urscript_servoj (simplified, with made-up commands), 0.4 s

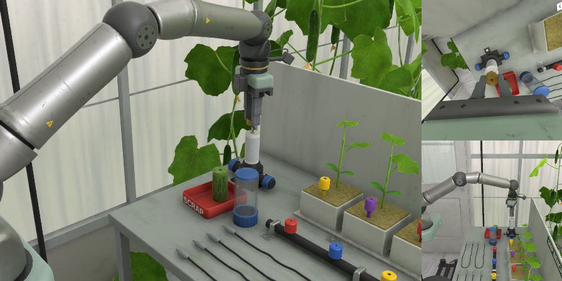R joints 1 52 8 52 -7 76 -156, 722 33 180, 0 0 -100, -31 -95 0, 27. Torso joints 581. Base. Camera -135 -781 653, 60 68 -41, 75 -66 0
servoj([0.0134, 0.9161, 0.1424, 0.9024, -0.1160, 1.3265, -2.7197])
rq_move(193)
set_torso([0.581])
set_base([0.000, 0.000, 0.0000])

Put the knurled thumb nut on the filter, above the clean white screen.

servoj([0.0144, 0.9331, 0.1428, 0.9123, -0.1189, 1.2996, -2.7185])
rq_move(255)
set_base([0.000, 0.000, -0.0002])
